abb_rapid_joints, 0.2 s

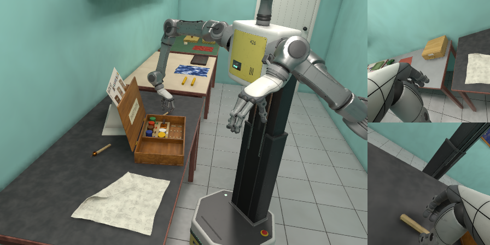R joints 38 87 -119 82 -21 45 2, 227 -566 39, 6 -2 -100, -51 86 -5, 31, tips 15 26 134, 26 74 135, 7 75 135, -11 43 71. L joints 12 73 15 133 70 -94 40, 504 447 486, 0 0 -100, -100 0 0, 104, tips 9 10 133, 25 -112 135, 7 -113 135, -11 -113 131. Torso joints 899. Base. Camera 1078 996 868, -48 -75 -46, -86 51 6
T_ROB_R: MoveAbsJ [38.0,86.6,-118.8,82.0,-20.5,44.9,2.4], vmax, fine, tool0;
T_ROB_R: g_MoveTo 31.4;
T_ROB_R: Set_thumb [14.6,26.5,134.0];
T_ROB_R: Set_index [25.7,73.6,135.4];
T_ROB_R: Set_middle [6.9,74.7,135.2];
T_ROB_R: Set_ring [-10.6,43.3,70.9];
T_ROB_L: MoveAbsJ [12.5,72.8,14.9,133.4,69.7,-93.9,40.1], vmax, fine, tool0;
T_ROB_L: g_MoveTo 103.7;
T_ROB_L: Set_thumb [8.8,9.9,133.1];
T_ROB_L: Set_index [24.9,-112.5,134.8];
T_ROB_L: Set_middle [6.5,-112.6,135.3];
T_ROB_L: Set_ring [-11.3,-113.3,131.3];
Set_torso [898.7];
Set_base [0.0,0.0,0.0];

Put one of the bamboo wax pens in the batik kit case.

T_ROB_R: MoveAbsJ [36.2,84.2,-118.0,79.5,-19.1,44.4,1.2], vmax, fine, tool0;
T_ROB_R: g_MoveTo 30.9;
T_ROB_R: Set_thumb [14.6,27.5,134.0];
T_ROB_R: Set_index [25.7,72.6,135.4];
T_ROB_R: Set_middle [6.9,74.2,135.5];
T_ROB_R: Set_ring [-10.6,43.3,71.0];
T_ROB_L: MoveAbsJ [12.4,72.8,15.0,133.4,69.7,-93.9,40.0], vmax, fine, tool0;
Set_base [0.1,0.0,0.0];
